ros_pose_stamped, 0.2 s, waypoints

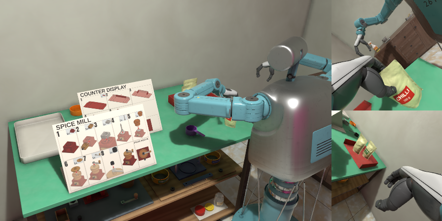R 504 -294 212, 16 6 -98, 92 34 17, 52, tips 15 14 124, 21 80 125, 4 80 126. L 424 24 127, 0 -26 -97, 1 97 -26, 31, tips 16 -22 125, 21 -68 126, 5 -68 126. Base. Camera -656 1132 936, 74 -45 -49, -51 -86 2
right_pose: {position: {x: 0.5040, y: -0.2943, z: 0.2125}, orientation: {x: 0.570, y: 0.817, z: 0.070, w: 0.050}}
right_gripper: {position: 0.0516}
right_thumb: {thumb_x: 0.0151, thumb_y: 0.0136, thumb_z: 0.1244}
right_index: {index_x: 0.0211, index_y: 0.0801, index_z: 0.1255}
right_middle: {middle_x: 0.0040, middle_y: 0.0801, middle_z: 0.1255}
left_pose: {position: {x: 0.4244, y: 0.0245, z: 0.1266}, orientation: {x: 0.007, y: 0.991, z: -0.131, w: 0.000}}
left_gripper: {position: 0.0307}
left_thumb: {thumb_x: 0.0155, thumb_y: -0.0222, thumb_z: 0.1248}
left_index: {index_x: 0.0209, index_y: -0.0679, index_z: 0.1259}
left_middle: {middle_x: 0.0046, middle_y: -0.0681, middle_z: 0.1257}
base: {forward: 0.0000, left: 0.0000, turn_left: 0.000}

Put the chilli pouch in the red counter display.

right_pose: {position: {x: 0.5035, y: -0.2945, z: 0.2128}, orientation: {x: 0.570, y: 0.817, z: 0.071, w: 0.051}}
right_gripper: {position: 0.0522}
right_thumb: {thumb_x: 0.0151, thumb_y: 0.0129, thumb_z: 0.1248}
right_index: {index_x: 0.0211, index_y: 0.0803, index_z: 0.1255}
right_middle: {middle_x: 0.0040, middle_y: 0.0800, middle_z: 0.1255}
left_pose: {position: {x: 0.4241, y: 0.0245, z: 0.1257}, orientation: {x: 0.007, y: 0.991, z: -0.130, w: 0.001}}
left_gripper: {position: 0.0264}
left_thumb: {thumb_x: 0.0155, thumb_y: -0.0208, thumb_z: 0.1248}
left_index: {index_x: 0.0209, index_y: -0.0619, index_z: 0.1259}
left_middle: {middle_x: 0.0046, middle_y: -0.0646, middle_z: 0.1252}
base: {forward: -0.0002, left: 0.0001, turn_left: 0.000}
